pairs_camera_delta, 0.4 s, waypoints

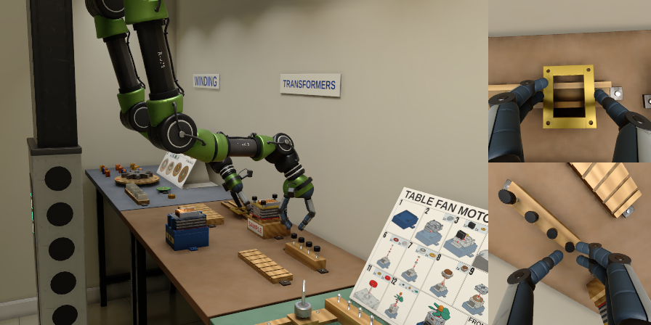R 152 186 1427, -6 98 18, -96 -11 27, 19, tips 0 -18 146, 12 17 147, -12 17 146. L 7 173 1830, 40 84 37, 34 24 -91, 72, tips 0 46 145, 12 -40 147, -12 -47 147. Base. Camera 1340, 2 -98 -17

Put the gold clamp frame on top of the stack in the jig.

R: position x=+0 y=+0 z=+0 grip=+1 thumb thumb_x=+0 thumb_y=+0 thumb_z=+0 index index_x=+0 index_y=+0 index_z=+0 middle middle_x=+0 middle_y=+0 middle_z=+0 | L: position x=+0 y=-36 z=-7 rotation rx=+0.0 ry=+0.0 rz=-0.1 grip=-15 thumb thumb_x=+0 thumb_y=-3 thumb_z=+0 index index_x=+0 index_y=-1 index_z=+0 middle middle_x=+0 middle_y=+6 middle_z=+0 | base forward=+0 left=+0 turn_left=+0.0
